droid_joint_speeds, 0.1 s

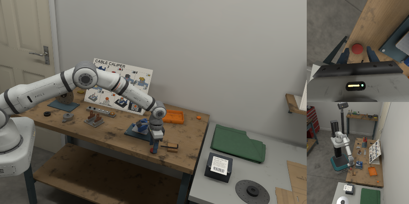R joints 4 60 64 0 56 -4, 750 -50 32, 0 1 -100, 1 100 1, 55. Torso joints 541. Base. Camera 379 -1023 852, 29 83 -47, 95 -28 10

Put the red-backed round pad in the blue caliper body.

[0.01, 0.11, -0.09, 0.00, -0.02, -0.01, 0.50, 0.000, 0.000, 0.000, 0.00]
